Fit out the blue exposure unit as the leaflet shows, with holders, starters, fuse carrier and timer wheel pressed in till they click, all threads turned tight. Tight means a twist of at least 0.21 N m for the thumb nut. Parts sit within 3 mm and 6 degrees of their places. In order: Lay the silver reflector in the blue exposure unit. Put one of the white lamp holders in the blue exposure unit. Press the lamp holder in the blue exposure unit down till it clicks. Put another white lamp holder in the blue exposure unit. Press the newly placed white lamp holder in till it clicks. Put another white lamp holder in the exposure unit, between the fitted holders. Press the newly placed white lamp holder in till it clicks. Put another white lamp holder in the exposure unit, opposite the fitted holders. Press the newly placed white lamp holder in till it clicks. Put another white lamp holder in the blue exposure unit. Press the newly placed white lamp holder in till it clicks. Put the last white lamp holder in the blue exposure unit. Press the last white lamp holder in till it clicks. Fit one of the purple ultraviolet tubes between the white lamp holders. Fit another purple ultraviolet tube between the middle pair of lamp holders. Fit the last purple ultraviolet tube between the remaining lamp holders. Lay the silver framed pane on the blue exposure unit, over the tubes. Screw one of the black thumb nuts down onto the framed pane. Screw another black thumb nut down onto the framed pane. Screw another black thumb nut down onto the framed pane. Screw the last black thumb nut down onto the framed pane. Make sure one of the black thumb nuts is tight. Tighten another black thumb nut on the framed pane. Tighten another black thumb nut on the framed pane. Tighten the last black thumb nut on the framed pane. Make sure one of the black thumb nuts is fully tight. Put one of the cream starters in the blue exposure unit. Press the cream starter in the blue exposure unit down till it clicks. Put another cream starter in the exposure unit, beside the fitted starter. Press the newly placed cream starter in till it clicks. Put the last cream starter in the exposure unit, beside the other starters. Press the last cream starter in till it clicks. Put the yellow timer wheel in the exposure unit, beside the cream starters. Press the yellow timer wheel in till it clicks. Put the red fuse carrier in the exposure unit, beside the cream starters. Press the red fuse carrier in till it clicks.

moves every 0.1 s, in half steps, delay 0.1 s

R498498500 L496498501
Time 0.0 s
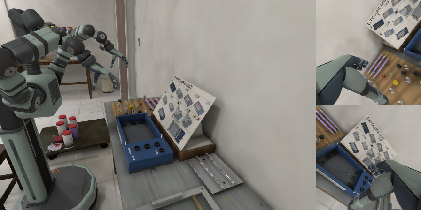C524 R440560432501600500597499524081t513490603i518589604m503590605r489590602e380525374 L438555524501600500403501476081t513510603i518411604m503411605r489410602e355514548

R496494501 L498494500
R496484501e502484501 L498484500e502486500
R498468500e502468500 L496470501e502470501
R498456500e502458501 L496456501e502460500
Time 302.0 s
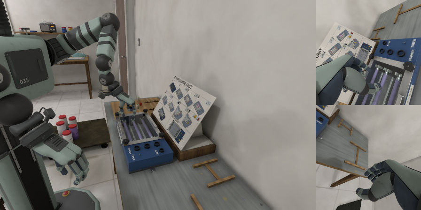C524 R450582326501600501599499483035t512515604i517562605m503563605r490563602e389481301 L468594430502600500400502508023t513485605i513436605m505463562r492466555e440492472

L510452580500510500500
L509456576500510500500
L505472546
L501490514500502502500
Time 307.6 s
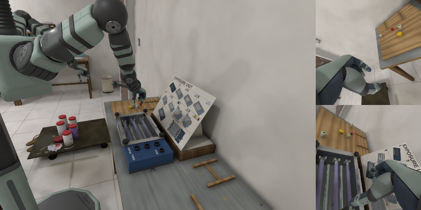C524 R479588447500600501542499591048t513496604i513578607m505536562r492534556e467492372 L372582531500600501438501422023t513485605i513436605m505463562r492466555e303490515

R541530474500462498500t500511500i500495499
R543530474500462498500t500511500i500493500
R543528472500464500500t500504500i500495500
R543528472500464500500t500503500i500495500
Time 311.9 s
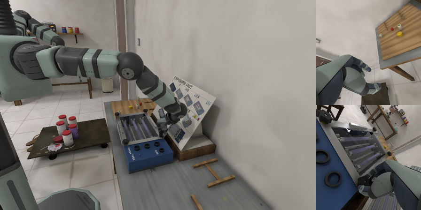C524 R510620427500600501443499582010t513523604i513554605m505536560r492534553e477526383 L372582531500600501438501422023t513485605i513436605m505463562r492466555e303490515

Rr500500498
Rm500500497r500500498
hold
Rm500500497r500500498
R498498500500522500500
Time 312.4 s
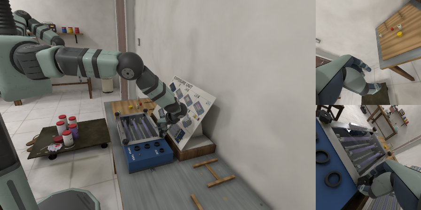C524 R510619427500600501443499582010t513523604i513554605m505536556r492534551e477526383 L372582531500600501438501422023t513485605i513436605m505463562r492466555e303490515

R498498500500562500500
R498496500500588500500m500501498r500501498e492468432
R500498500501596498500
R502498501501598498500t511527490i505475489
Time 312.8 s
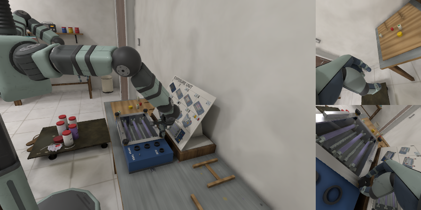C524 R509619427500600501488499599009t506524604i513554605m505537553r492535549e476521375 L372582531500600501438501422023t513485605i513436605m505463562r492466555e303491515

R504496499500600500500
R506496499500578500500t516527490r500501499
R505496497501538498500t519527490
Rt521528489i503478490
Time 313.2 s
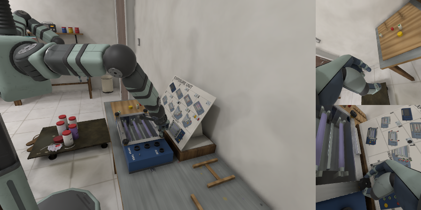C524 R509619428500600501546499589008t500524603i514552604m505537553r492536547e474519364 L372583531500600501438501422023t513485605i513436605m505463562r492466555e303491515

R505496495500504498500t523528489
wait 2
Rt513514497i500487495
R503494495t499500500i499500500
Rt500499500
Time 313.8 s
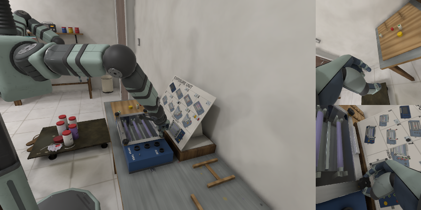C524 R510619427501600501547499588008t501524603i516552605m505537553r492536547e473519363 L372582531500600501438501422023t513485605i513436605m505463562r492466555e303490515

Rt500499500i499501500
Rt501499500
R503498497t501499500i500500499
Rt501495500i500504500
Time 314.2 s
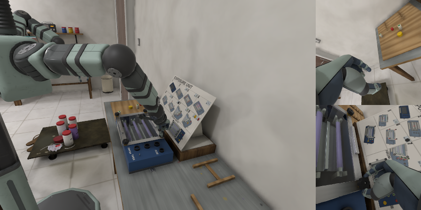C524 R510619427501600501548498588011t500522603i516555605m505537553r492536547e473519363 L372582531500600501438501422023t513485605i513436605m505463562r492466555e303490515

Rt507490501i498510500m500499504r500499504
Rt509492501i498512500m500500505
R497496497t509496501i497507500m500500505r500499504
R498482499t506500501i498501500m500500505r500499505
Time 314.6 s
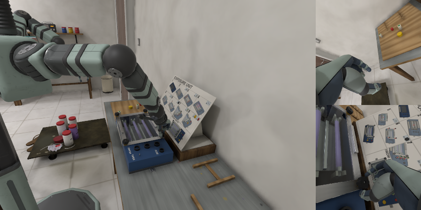C524 R510619427501600501548498588023t506515604i515563605m505537555r492535550e473519363 L373582531500600501438501422023t513485605i513436605m505463562r492466555e303491515

R495468503i499498500m500500505
R477462516500492500500t502501500r500499504
R456464531500484500500m500500502
R435474548500474500500t501500500
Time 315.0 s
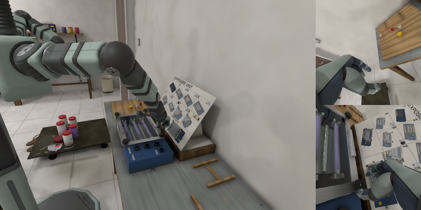C524 R509613428501600501546498589024t511515605i513565605m505537561r492534555e472516361 L373582531500600501438501422023t513485605i513436605m505463562r492466555e303491515

R420488562500466500500
R414498565500464500500e512488553
R414500565500464500500e511490557
R414500565500464500500e511492563
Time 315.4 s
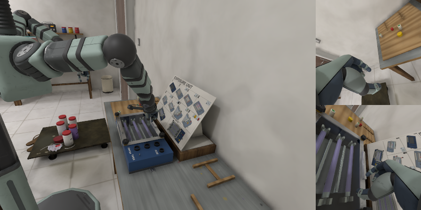C524 R492610441501600501524498597023t512515604i513564605m505537562r492534556e474512368 L372582531500600501438501422023t513485605i513436605m505463562r492466555e303491515

R413498565500464500500e508494570
R414498565500464500500
R413500565500464502500
R414500565500464502500
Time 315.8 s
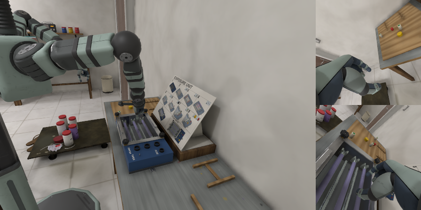C524 R473611456501600501496499600023t512515604i513564605m505537562r492534556e475511383 L372582531500600501438501422023t513485605i513436605m505463562r492466555e303491515

R416500565500464500500
R414500565500464500500
R416502563500466500500
R424508554502470500500e482516572
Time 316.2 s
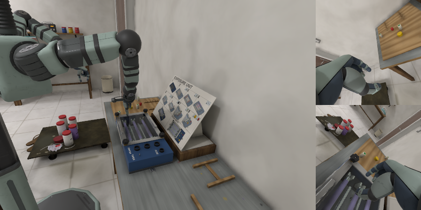C524 R454611471500600501469499595023t512515604i513564605m505537562r492534556e473510402 L372582531500600501438501422023t513485605i513436605m505463562r492466555e303491515

R440512543502474500500
R466508522500486502500
R489502505
hold
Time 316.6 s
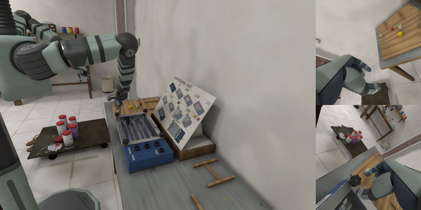C524 R441614480500600501452499588023t512515604i513564605m505537562r492534556e469512415 L372583531500600501438501422023t513485605i513436605m505463562r492466555e303490515

hold
hold
hold
R502500500
